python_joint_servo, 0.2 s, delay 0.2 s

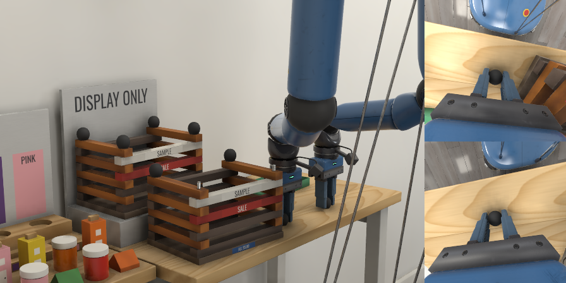R joints 4 -12 92 0 -80 -4, 349 -237 817, 0 0 -100, 0 100 0, 29. L joints -44 5 75 0 -80 44, 347 -44 818, 0 0 -100, 0 100 0, 28. Torso joints 830. Base. Camera -595 1233 1323, 66 -72 -19, -74 -68 -1
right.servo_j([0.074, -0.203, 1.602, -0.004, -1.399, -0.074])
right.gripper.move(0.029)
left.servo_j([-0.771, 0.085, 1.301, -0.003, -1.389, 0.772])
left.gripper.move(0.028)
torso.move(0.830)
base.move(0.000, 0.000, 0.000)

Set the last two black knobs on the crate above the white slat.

right.servo_j([0.075, -0.205, 1.617, -0.004, -1.411, -0.074])
right.gripper.move(0.001)
left.servo_j([-0.771, 0.049, 1.557, -0.003, -1.608, 0.771])
left.gripper.move(0.000)
